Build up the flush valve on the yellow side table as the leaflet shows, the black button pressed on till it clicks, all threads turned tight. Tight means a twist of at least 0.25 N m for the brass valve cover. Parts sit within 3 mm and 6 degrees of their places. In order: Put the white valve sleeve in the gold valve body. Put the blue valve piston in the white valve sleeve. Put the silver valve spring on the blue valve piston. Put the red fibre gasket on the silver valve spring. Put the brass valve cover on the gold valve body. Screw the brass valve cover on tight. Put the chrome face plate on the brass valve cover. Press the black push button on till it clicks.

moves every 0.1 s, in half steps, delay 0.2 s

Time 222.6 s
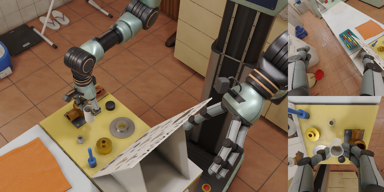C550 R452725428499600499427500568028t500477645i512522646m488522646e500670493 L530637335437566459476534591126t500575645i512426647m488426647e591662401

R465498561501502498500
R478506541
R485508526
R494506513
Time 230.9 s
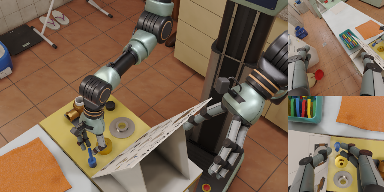C550 R458730389486597478421502561020t500481645i512518646m488518646e511667468 L530637335437566459476534591126t500575645i512426647m488426647e591662401

R500508500517500489500
R501508498515500491500
R499508497515500491500
R501508498514500490500
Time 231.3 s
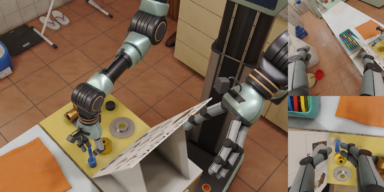C550 R458732389494599490421501561020t500481646i512518647m488518647e506662461 L530637335437566459476534591126t500575645i512426647m488426647e591662401

R500506500510500492500
R501500503505500496500
hold
hold
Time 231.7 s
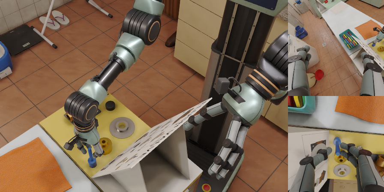C550 R458734388500600499421500561020t500481646i512518647m488518647e500656454 L530637335437566459476534591126t500575645i512426647m488426647e591662401

hold
hold
Rt500504500i500495500m500495500
Rt500505500i500494500m500494500
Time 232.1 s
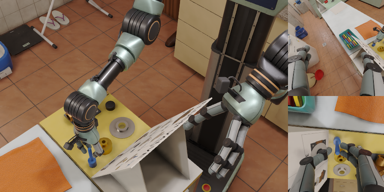C550 R458734388500600500421500561020t500481646i512518647m488518647e500656454 L530637335437566459476534591126t500575645i512426647m488426647e591662401

Rt500505500m500494500
Rt500505500i500494500m500494500
Rt500505500i500494500m500494500
Rt500505500i500494500m500494500
Rt500505500i500494500m500494500
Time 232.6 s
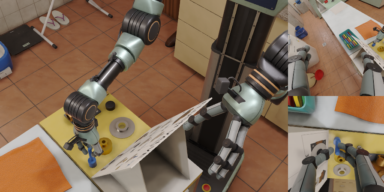C550 R458734388500600500421500561008t500486646i512512647m488512647e500656454 L530637335437566459476534591126t500575645i512426647m488426647e591662401

Rt500502499i500498499m500497499
R502496501t500502498i500498498m500498498
R501486503
R501470503
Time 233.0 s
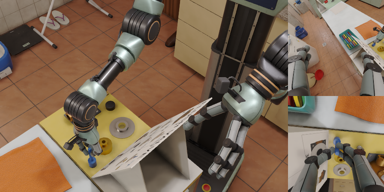C550 R458734388500600500421500561001t500490646i512508648m488508648e500656454 L530637335437566459476534591126t500575645i512426647m488426647e591662401

R502454508
R500442514
R494432527502502501500
R489428543
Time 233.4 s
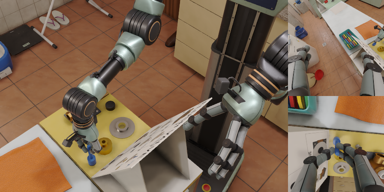C550 R458728389500600499421500561002t500489645i512508646m488508647e501657455 L530637335437566459476534591126t500575645i512426647m488426647e591662401

R483434563501502498500
R478444581501502498500
R474462595500504500500
R472478601
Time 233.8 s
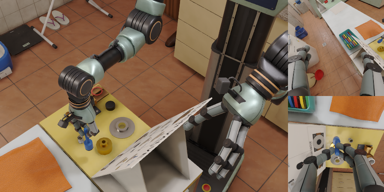C550 R455714397500600500422500562002t500489645i512508646m488508647e501662463 L530637335437566459476534591126t500575645i512426647m488426647e591662401

R471490603501502498500
R471496603501502498500
R474500598
R476500592500502500500
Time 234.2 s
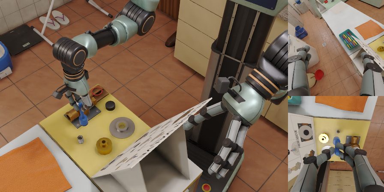C550 R449708418500600499423500564002t500489645i512508646m488508647e496666482 L530637335437566459476534591126t500575645i512426647m488426647e591662401

R479502580
R483502566501502498500
R488504547
R493506529
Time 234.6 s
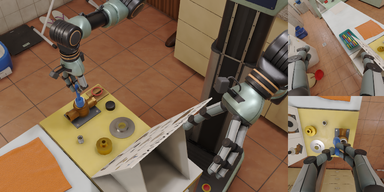C550 R444709438500600499424500565002t500489645i512508646m488508647e488665503 L530637335437566459476534591126t500575645i512426647m488426647e591662401

R497504515
hold
R503498502
hold
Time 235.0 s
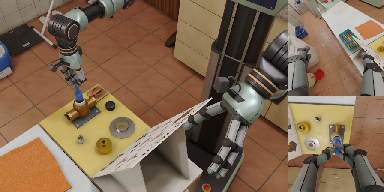C550 R442710445500600500424501565002t500489645i512508646m488508647e485662511 L530637335437566459476534591126t500575645i512426647m488426647e591662401

hold
hold
hold
hold
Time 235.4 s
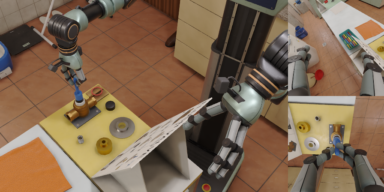C550 R442710445500600500424500565002t500489645i512508646m488508647e485662511 L530637335437566459476534591126t500575645i512426647m488426647e591662401

hold
R503498499
R502502501
R502504504
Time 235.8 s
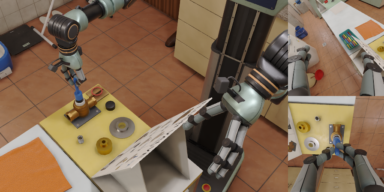C550 R442710445500600500424500565002t500489645i512508646m488508647e485662511 L530637335437566459476534591126t500575645i512426647m488426647e591662401

R503506502
R502508501
R502508501
R502508501
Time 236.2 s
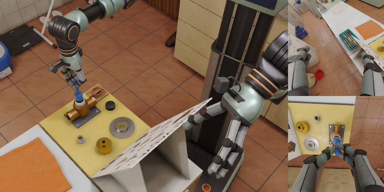C550 R442712445501600500424500565002t500489645i512508646m488508647e486662511 L530637335437566459476534591126t500575645i512426647m488426647e591662401

R504508501
R504508501
R502508501
R502508501
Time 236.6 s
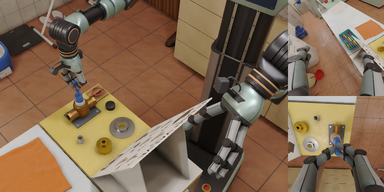C550 R442714445501600500424501565002t500489645i512508646m488508647e486663511 L530637335437566459476534591126t500575645i512426647m488426647e591662401

R502508501
R502508501
R503508502
R504508501
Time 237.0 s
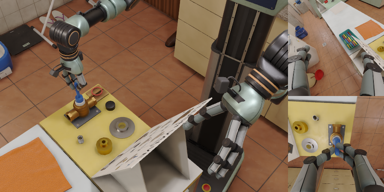C550 R441717445500600500424500565002t500489645i512508646m488508647e487663510 L530637335437566459476534591126t500575645i512426647m488426647e591662401

R503508499
R502508501
R502508501501500503500
R502508501
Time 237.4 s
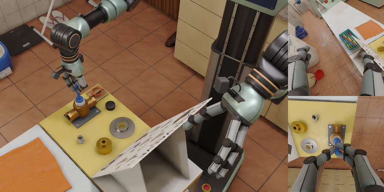C550 R442719445501600500424501565002t500489645i512508646m488508647e488664510 L530637335437566459476534591126t500575645i512426647m488426647e591662401

R502508501
R504508501
R504508501
R502508501
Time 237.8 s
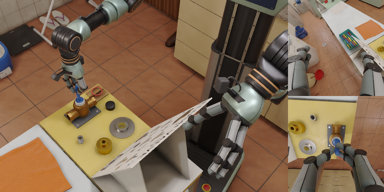C550 R442721445500600500424499565002t500489645i512508646m488508647e489664509 L530637335437566459476534591126t500575645i512426647m488426647e591662401

R502508501
R502508501
R502508501
R502508501
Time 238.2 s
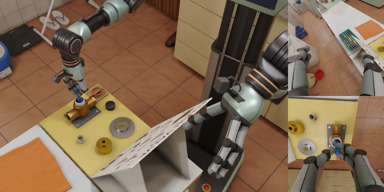C550 R442724445500600500424500565002t500489645i512508646m488508647e490665509 L530637335437566459476534591126t500575645i512426647m488426647e591662401

R502508501
R502508501
R503508499
R504506501
